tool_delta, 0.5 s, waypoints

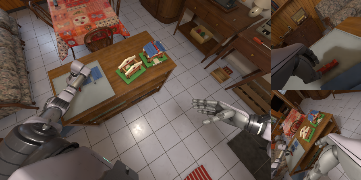R 270 410 65, -94 33 -3, 18 59 79, 96, tips 15 -12 123, 26 105 124, 5 106 125, -16 106 122, -40 102 103. L -527 778 367, -5 100 -4, 86 7 50, 24, tips 15 -28 124, 22 -66 125, 5 -66 125, -11 -40 66, -27 -38 59. Base. Head 30 69. Camera 838, 0 93 36, 100 0 0

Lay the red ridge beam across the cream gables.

R500500500t500500500r500500500 L501499531500500500499t500500500i499500500m500500500r500500500l500500500 B500500500
